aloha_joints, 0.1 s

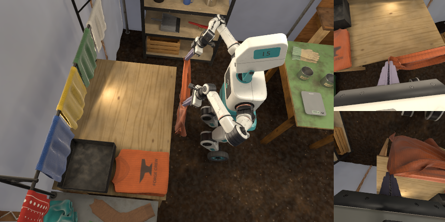R joints 107 59 -72 127 94 -102 68, 416 -234 1041, 42 0 -91, 0 100 0, 3. L joints 147 44 -117 125 -72 70 68, 417 149 1039, 42 -9 -90, -11 -99 4, 3. Torso joints 282. Base. Camera 550 861 2304, -1 -46 -89, -100 -8 6
[2.567, 0.771, -2.047, 2.187, -1.249, 1.216, 1.188, 0.02, 1.870, 1.032, -1.249, 2.214, 1.639, -1.778, 1.180, 0.02, 0.282, 0.000, 0.000, 0.000]

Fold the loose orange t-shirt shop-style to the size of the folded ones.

[2.568, 0.770, -2.047, 2.186, -1.249, 1.218, 1.190, 0.00, 1.870, 1.032, -1.249, 2.214, 1.639, -1.779, 1.178, 0.02, 0.282, 0.000, 0.000, 0.000]
